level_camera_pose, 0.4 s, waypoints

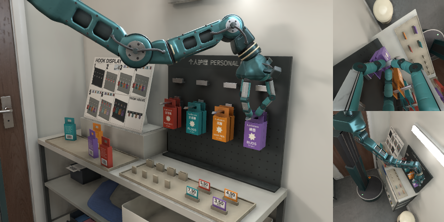R 248 172 792, 2 100 2, -98 1 21, 16, tips 0 -17 152, 14 8 152, -14 8 152. Base. Camera 427, 0 21 98, 100 0 0
R562543448502600502402501521016t500500500i500500500m500500500 B500500500

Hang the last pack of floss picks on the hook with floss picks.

R560541447502600506402501522019t500499501i502501501m499500500
